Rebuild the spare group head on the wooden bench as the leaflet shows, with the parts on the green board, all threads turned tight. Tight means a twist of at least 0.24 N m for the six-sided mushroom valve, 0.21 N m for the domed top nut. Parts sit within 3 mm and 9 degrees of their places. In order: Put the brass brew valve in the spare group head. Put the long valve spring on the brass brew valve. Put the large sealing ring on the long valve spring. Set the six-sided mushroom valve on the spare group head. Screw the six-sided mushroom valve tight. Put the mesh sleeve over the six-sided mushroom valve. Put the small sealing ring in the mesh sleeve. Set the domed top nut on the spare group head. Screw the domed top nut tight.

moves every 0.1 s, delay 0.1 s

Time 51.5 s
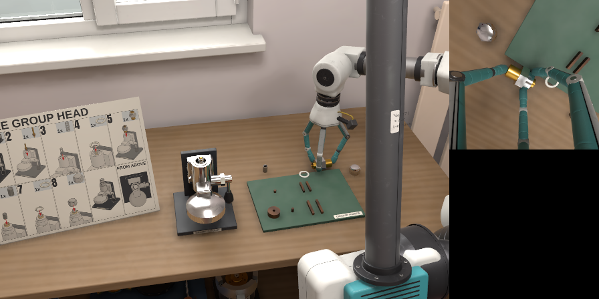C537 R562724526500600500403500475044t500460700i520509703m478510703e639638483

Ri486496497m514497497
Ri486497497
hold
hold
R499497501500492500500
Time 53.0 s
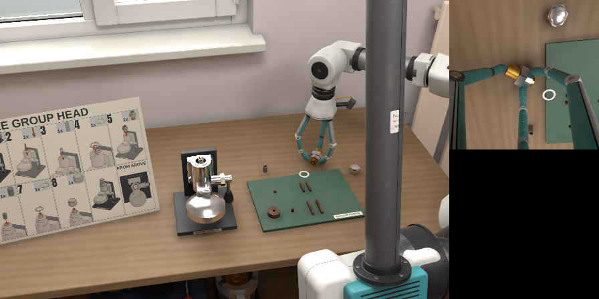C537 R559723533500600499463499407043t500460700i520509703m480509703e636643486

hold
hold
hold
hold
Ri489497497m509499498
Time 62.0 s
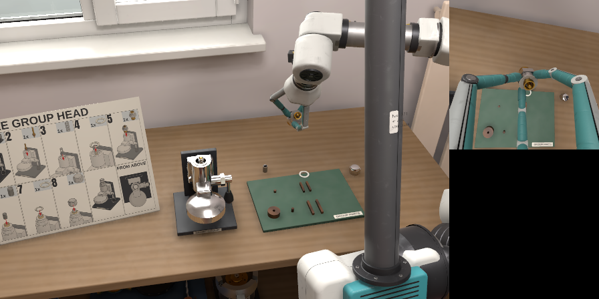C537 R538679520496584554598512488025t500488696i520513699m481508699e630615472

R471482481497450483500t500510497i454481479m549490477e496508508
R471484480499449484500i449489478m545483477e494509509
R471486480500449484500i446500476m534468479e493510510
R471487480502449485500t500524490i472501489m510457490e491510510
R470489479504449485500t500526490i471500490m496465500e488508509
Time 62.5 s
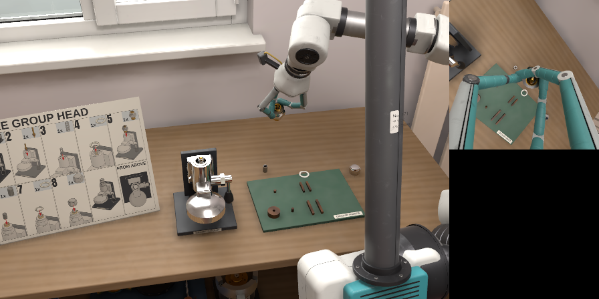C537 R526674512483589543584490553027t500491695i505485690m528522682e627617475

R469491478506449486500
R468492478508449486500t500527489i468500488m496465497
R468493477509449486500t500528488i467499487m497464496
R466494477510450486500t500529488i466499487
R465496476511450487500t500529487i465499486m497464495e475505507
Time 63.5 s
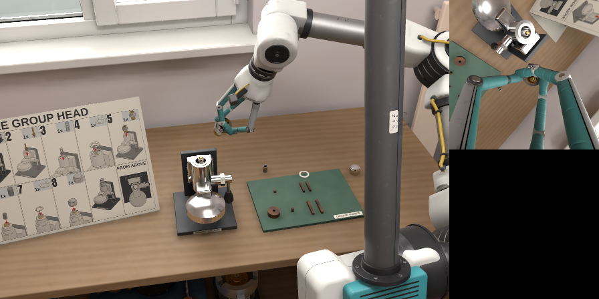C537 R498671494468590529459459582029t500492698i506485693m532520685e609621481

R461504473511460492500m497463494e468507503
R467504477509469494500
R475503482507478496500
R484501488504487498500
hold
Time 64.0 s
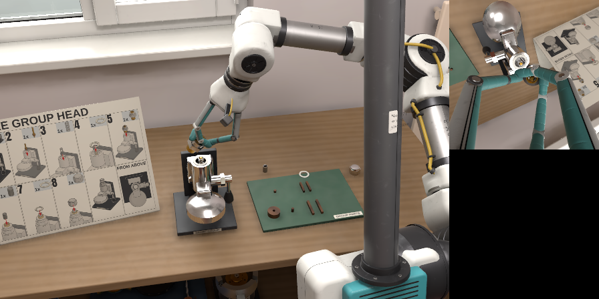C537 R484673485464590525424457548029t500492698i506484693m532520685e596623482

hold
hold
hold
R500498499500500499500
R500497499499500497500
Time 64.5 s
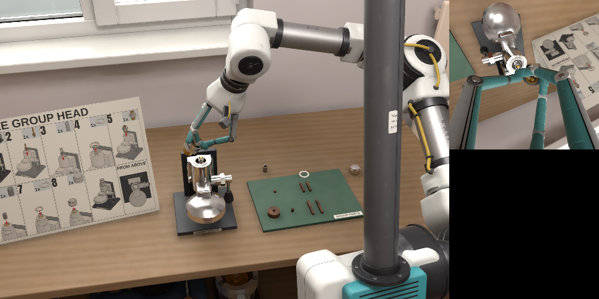C537 R483673484464590524422457545029t500491698i506484693m532520684e595623482

R499496500498500494500
R499495501496500492500
R499494501495500490500
R499494501494500488500
R498494502494500486500
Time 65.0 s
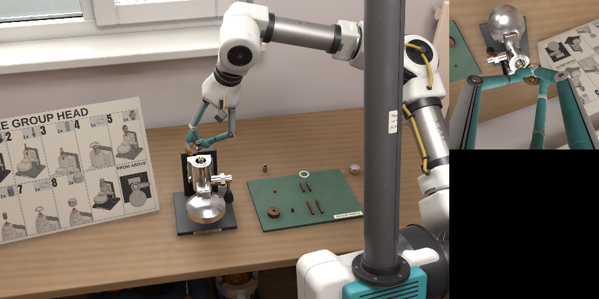C537 R483672485472594520419466547030t500491698i506484693m533520684e590623481

R497494502493500485500
R497495502493500485500
R498496502493500485500
R498497503493500485500
R498497502493500485500
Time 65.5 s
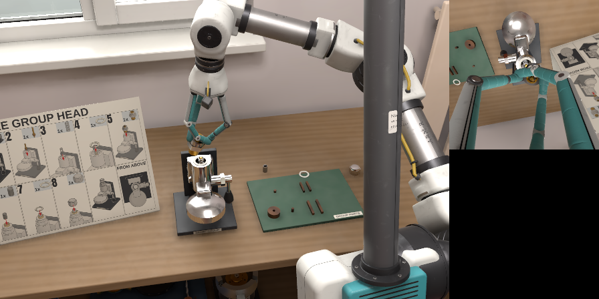C537 R484671485492599510414488549030t500491698i506484693m533520684e577623477

R498498502494500486500
R498499501494500487500
R498499501495500489500
R498500501496500490500
R498500501497500492500
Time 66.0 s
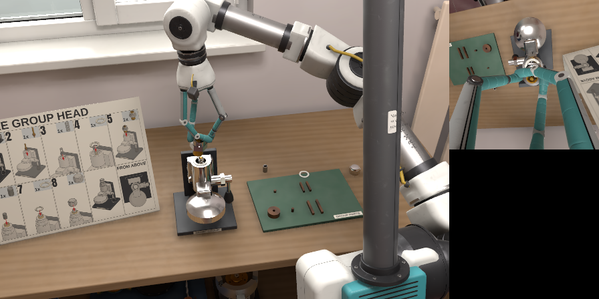C537 R485671486510599501414509549030t500491698i506484693m533520684e563625472

R499500500497500493500e477504487
R499500499498500495500
R500500498499500496500
hold
hold
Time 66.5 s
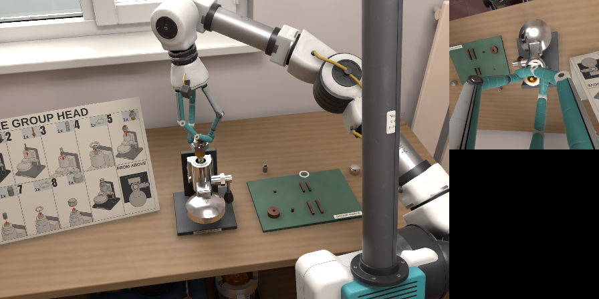C537 R485672486519598497415518549030t500491698i506484693m533520684e555626468

hold
hold
hold
R500499499500502500500e497500498
R499499500500503500500e496500497
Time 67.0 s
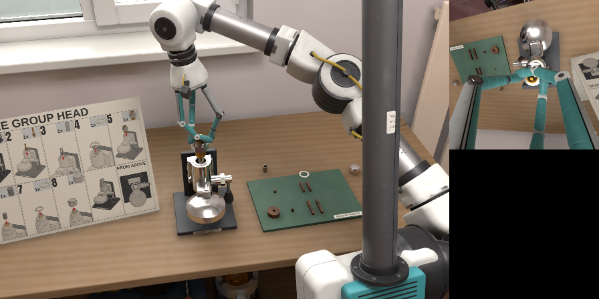C537 R485672486519598497415518549030t500491698i506484693m533520684e554626467

R499501500499506500500e496500497
R500502499499508500500
R501505499500511500500
R501507498500512500500
R502508498500514500500
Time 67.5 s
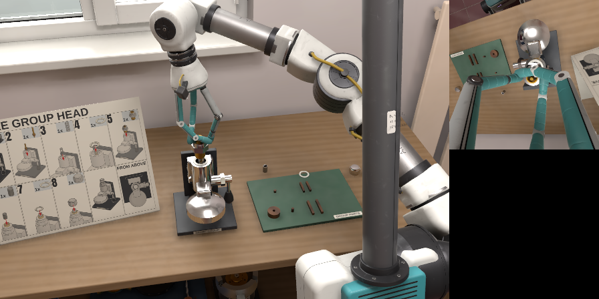C537 R485673487519598495420519557030t500491698i506484693m533520684e554625466

R501509497500514500500
R501509497500514500500
R501509497500513500500
R501508497500512500500
R501506497500511501500
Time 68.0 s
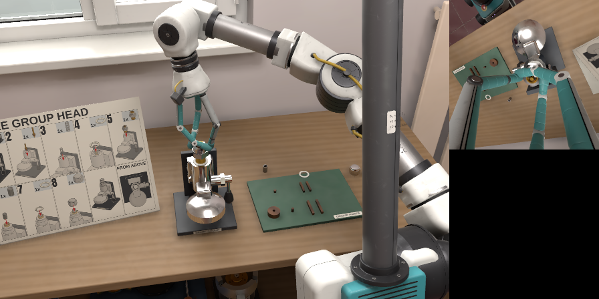C537 R485677486518598491432519571030t500491698i506484693m533519684e556627469

R501506498500509501500
R500504498500508500500
R500503498500506500500
R500501498500504500500
R500500498
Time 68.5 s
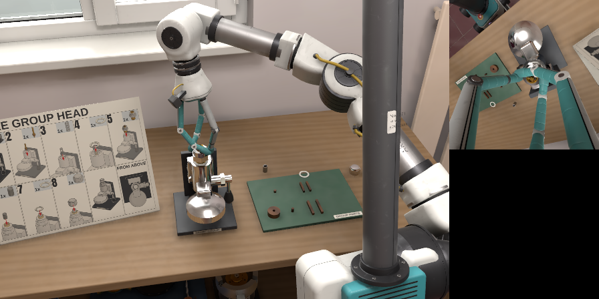C537 R485680485517598489440519578023t500496697i505485693m533505682e558628471

Rt500519491i472503489m497486499
R497502499500501500500t500511496i480504493m503486496
R498501499i480504493
Rt500506500i487508499m496491502
Rt500491506i504518508m479500511
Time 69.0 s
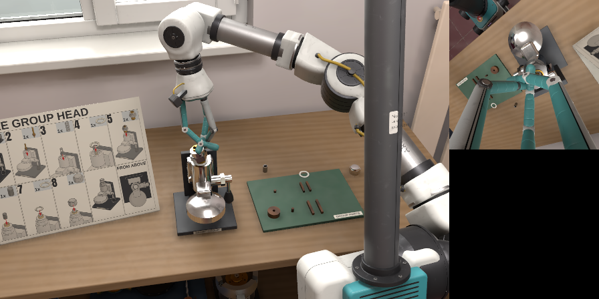C537 R486679485516598489442518579032t500514690i488478687m528495684e559628471

Rt500488506i509516509m477504512
R498498499t500481507i515519509m470508513
R498494499t500467507i527527509m459514513
R498489499t500463505i531530507m454522512
R499488500501500500500t500470502i526529505m458518508
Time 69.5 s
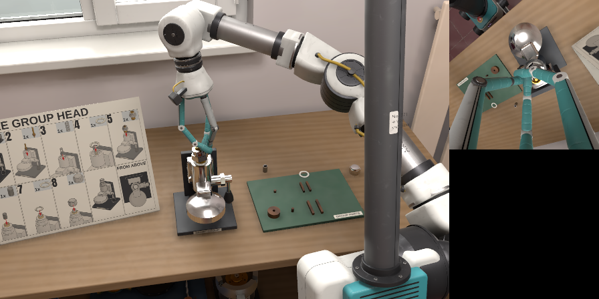C537 R485678485516598489442519579006t500490698i511490697m504501694e558628471

R497487499503500503500t500487500i518522503m473512503
R494488498505500506500i515522503m491502500
R492489496507500509500t500498500i508516501m499500500
R492489494508500511500i499504500
R493492494507500511500i495498500m502499500
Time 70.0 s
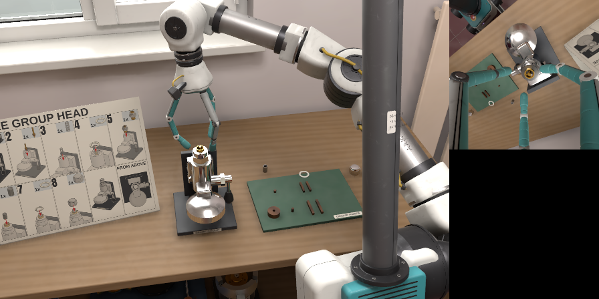C537 R483674485509599494441511580058t500468699i534520699m470517700e560625470

R495495496505500509500i495496500
R496496497
R498498498502500503500
Ri499499500
hold
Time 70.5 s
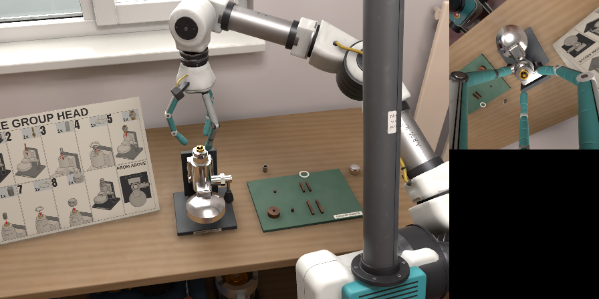C537 R481672485500600500440500580053t500467699i529517699m472516700e567621471

hold
hold
hold
hold
hold
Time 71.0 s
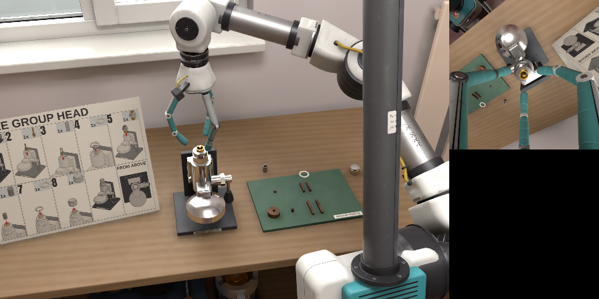C537 R481672485500600500440500580052t500467699i528516700m472516700e567621471

R500500499
hold
hold
hold
R499508498500499500500t500502500i498499500m502499500
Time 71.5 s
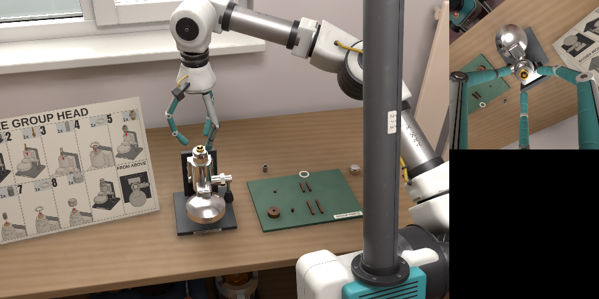C537 R481672485500600500440500580052t500467699i528516700m472516700e567621471

R499516498500498500500t500504500i494497499m506497499
R499523498t500501500i499499500m502499500
R499524499t500500501
R499521498500499500500t500499500
R500518498
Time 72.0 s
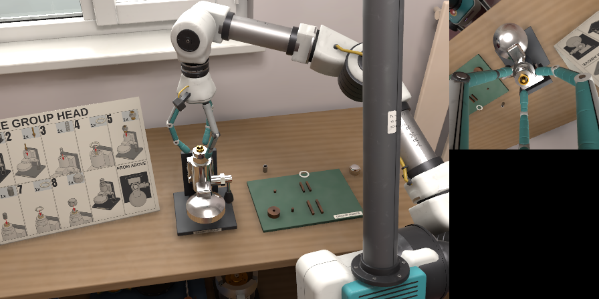C537 R481679485500600500439500579047t500469700i526515699m475515699e568623474

R500512498
hold
hold
hold
hold
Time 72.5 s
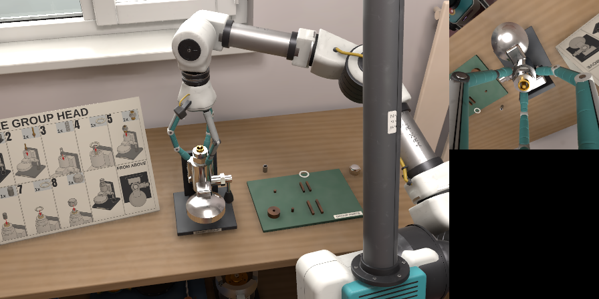C537 R481683484500600500438500579048t500469699i526515699m474515700e569625475

Rt500505500i496498500m504497500
hold
R499499499t500505500i496498500m504497500
Rt500504500i496498500m504498500
Rt500504500i496498500m504498500
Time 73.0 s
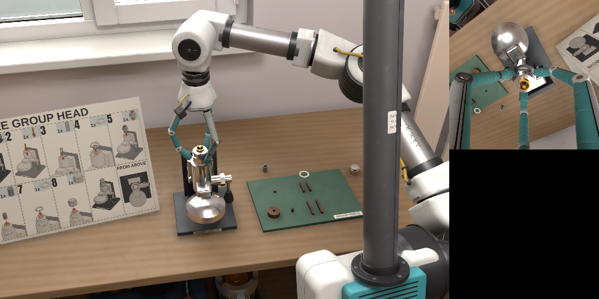C537 R481683484500600500438500579037t500475699i522513699m479512699e569625475

Rt500500501i496498500m505498500
Rt500501500i499500500m501500500
Rt500513496i485491495m516491494
Rt500526490i471483487m530483486
Rt500534487i460477480m541477479
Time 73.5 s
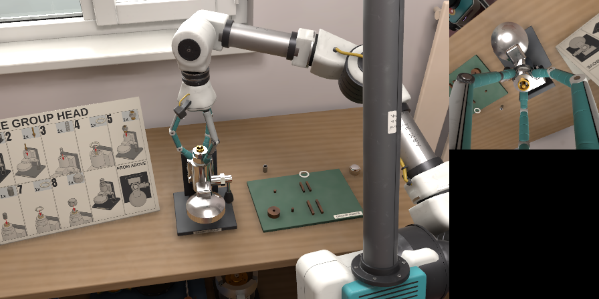C537 R481683485500600500438500579031t500477699i519511699m481511699e569625475

Rt500532487
Rm540477480
Rt500531488
hold
R499499499500502500500
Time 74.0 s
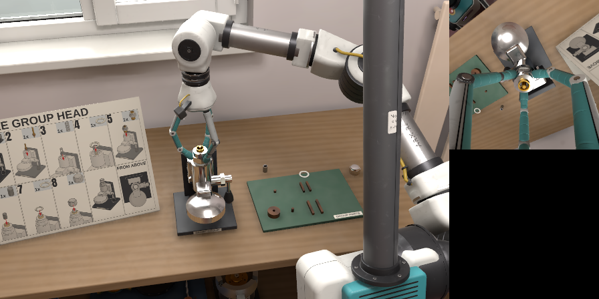C537 R481683484500600500438500579029t500479698i518511699m482511699e569625475

R499499499500504500500
R499499499500516500500
R499499499500536500500
R499499499500554500500e497492494
R499499499500566500500
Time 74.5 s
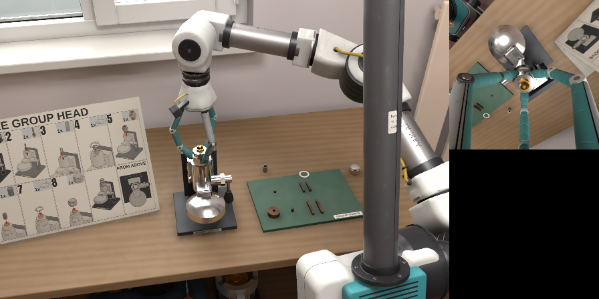C537 R481683484500600500457500590029t500479698i518511699m482511699e569625475

R499499499500570500500
R499499499500572500500
R499499499500573500500t500527490i465479483m536478483e498490492
R499499499500573500500t500529489i463478481m538476481
R499499499500573500500t500531488i461477480m539475479
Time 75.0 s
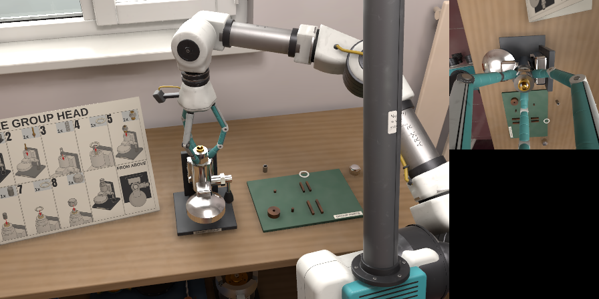C537 R481683484500600500549500587029t500479698i518511699m482511699e569620472

R499499499500573500500t500527490i465479483m536478482e498489490
R499499499500573500500t500521493i473483488m528482487
R499499499500573500500
R499499499500573500500i472483488e498488487
R499499499500573500500t500524492i468481486m532479485e498491490
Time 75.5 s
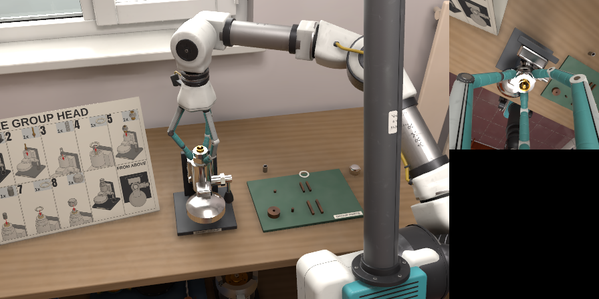C537 R481683484500600500600500507030t500479698i518511699m482511699e569615468

R499499499500573500500t500522492i470482486m530481486e499495494
R499499499500572500500t500524492i468481486m532479485e499501501
R499499499501572500500t500527490i464478483m536477482
R499499499501573500500t500530488i461476480m540475479e498503502
R499499499501573500500
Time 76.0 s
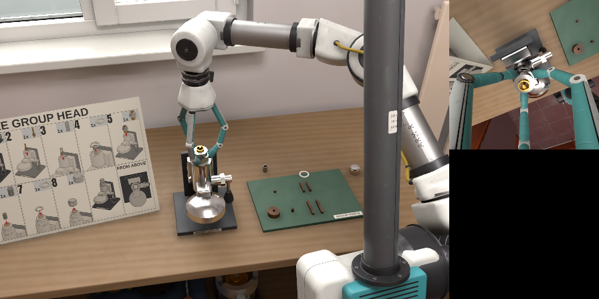C537 R481684484500600500561500421029t500479698i518511699m482511699e569612465

R499499499500573500500t500527490i464479482m536477482e500506505
R499499499500573500500t500528489i462478481m537476481
R499499499500573500500t500530489i460477480m539475480e499504503
R499499499500573500500t500527491i464479483m535477483
R499499499500573500500t500530489i460477480m539475480e499503502
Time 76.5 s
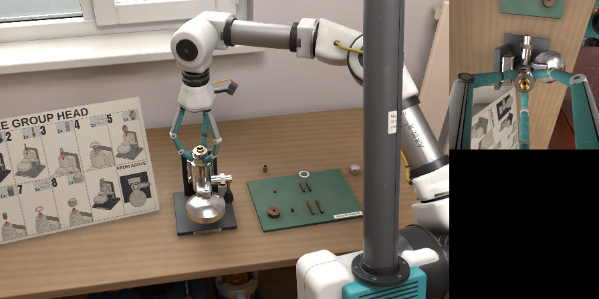C537 R481684484500600500467500406029t500479698i518511699m482511699e569612464

R499499499500573500500e499503502
R499499499500573500500e499504504
R499499499500561500500
R499499499501540500500
hold
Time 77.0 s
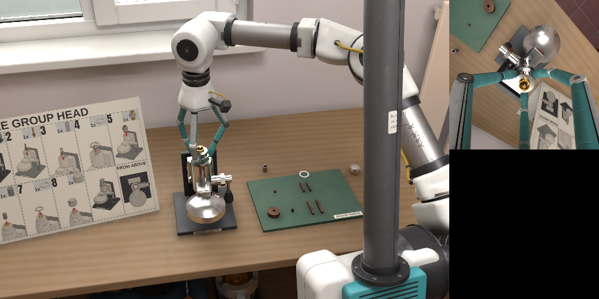C537 R481684484499600500404499471029t500479698i519511699m482511699e569612465

hold
hold
hold
hold
Rt500516495i478488492m520486492
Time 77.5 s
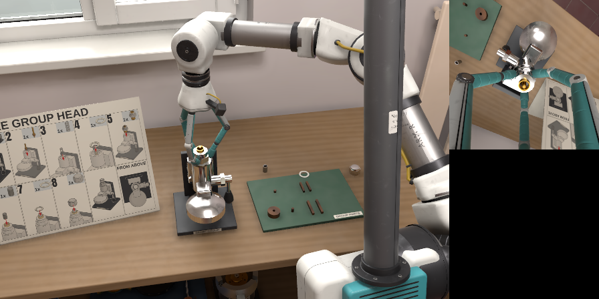C537 R481684484499600500402500482029t500479698i519510699m482511699e569611464

R499499499500499499500t500501500i500500501m500500501
Rt500499500i501500500m499500500
R499499499500498499500t500499500i501501500m499501500
R500499499500497500500t500499499i501501499m499501499
R500499498500492500500t500498500i501501500m498501500
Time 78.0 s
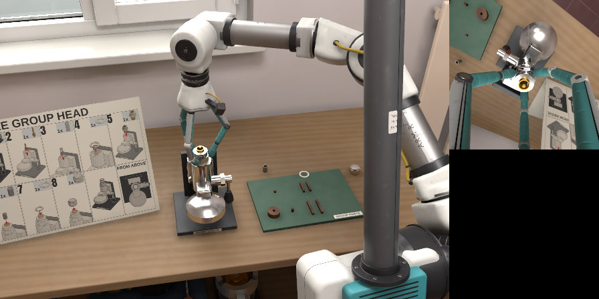C537 R481684485500600500402500481035t500476699i521512699m480512699e569611464

R500499498500474500500t500494500i505503500m494503500
R500499498500454500500t500495501
R499499499500438500500i503502500
R499499499500431500500
R500500499500428500500
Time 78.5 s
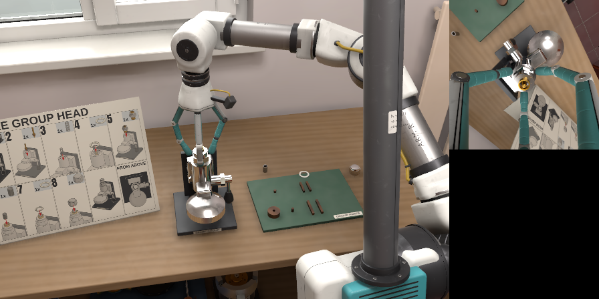C537 R481683484500600500423500437047t500470699i526515699m475515699e569614466

R500499499500427500500
R500499499500427500500
R499499499501427500500
R499499498501427500500e498512508
R499499498501427500500
